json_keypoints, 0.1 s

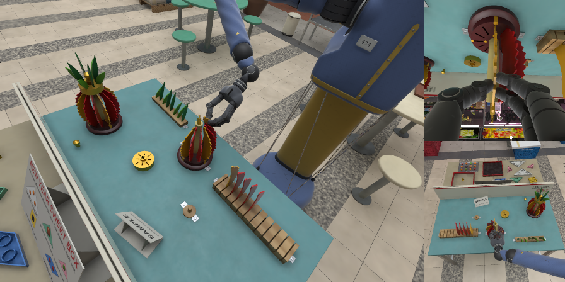R 686 -362 198, 82 -3 -58, 6 100 4, 0, tips 0 -11 176, 15 10 178, -15 10 178. Base. Camera 1217 13 813, -55 -36 -76, -67 74 13
{"arm": {"points": [588.7, -358.3, 267.0, 685.8, -371.9, 197.2, 687.1, -352.0, 198.0], "thumb": [0.0, -11.4, 176.4], "index": [15.2, 10.1, 177.6], "middle": [-15.2, 10.2, 177.9]}, "base": [0.0, 0.0, 0.000]}

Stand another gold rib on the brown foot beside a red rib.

{"arm": {"points": [588.0, -358.2, 263.4, 685.2, -371.8, 193.6, 686.5, -351.8, 194.4], "thumb": [0.0, -2.2, 172.9], "index": [15.2, 1.6, 173.9], "middle": [-15.2, 1.7, 174.3]}}
